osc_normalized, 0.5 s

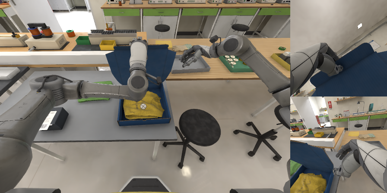R 704 -215 266, 0 67 -74, 100 0 0, 39, tips 14 23 134, 25 78 135, 7 78 135, -11 80 132. L 672 14 365, 95 2 -30, -30 0 -95, 0, tips 17 -42 133, 22 -57 135, 7 -57 134, -11 -57 132. Base. Head 0 49. Camera 134 -2 623, 66 0 -75, 0 -100 0

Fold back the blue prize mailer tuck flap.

[-0.002, 0.000, 0.001, 0.000, 0.000, 0.000, 0.23, 0.000, 0.000, 0.000, 0.000, 0.000, 0.000, 0.000, 0.000, 0.000, 0.000, 0.000, 0.000, -0.010, -0.008, -0.060, 0.000, -0.241, 0.034, 0.99, 0.000, 0.000, 0.000, -0.001, -0.008, 0.006, 0.000, 0.000, 0.000, 0.000, 0.006, -0.003, 0.000, 0.000, 0.000, 0.000, 0.000]
